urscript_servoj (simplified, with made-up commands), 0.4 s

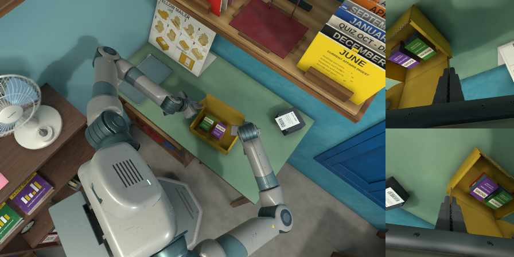R joints 57 11 -76 96 44 -81 28, 608 103 167, 29 26 -92, -76 65 -6, 2. L joints 32 67 -71 135 11 -71 75, 501 339 158, 64 4 -77, 2 100 7, 2. Torso joints 838. Base. Camera 166 -136 1369, 18 30 -94, 86 -52 0
right: servoj([1.0008, 0.1847, -1.3231, 1.6690, 0.7753, -1.4113, 0.4883])
right: rq_move(251)
left: servoj([0.5659, 1.1698, -1.2373, 2.3564, 0.1837, -1.2330, 1.3128])
left: rq_move(251)
set_torso([0.838])
set_base([0.000, 0.000, 0.0000])

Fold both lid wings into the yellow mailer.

right: servoj([0.9023, 0.1529, -1.3063, 1.7584, 0.5356, -1.5017, 0.8778])
right: rq_move(255)
left: servoj([0.4798, 0.9613, -1.2072, 2.3621, -0.0289, -1.6151, 1.5812])
left: rq_move(255)
set_base([0.000, 0.000, 0.0004])
